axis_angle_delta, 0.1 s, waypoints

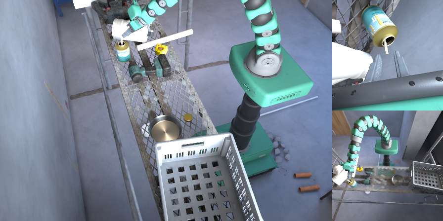R 632 -372 155, 65 -28 -71, 66 67 34, 28. Camera 786 790 1055, -17 -56 -81, -95 31 -2

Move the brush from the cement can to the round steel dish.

position: 1.5 -1.0 -1.8; rotation: -0.83 -0.54 -0.17 0.2
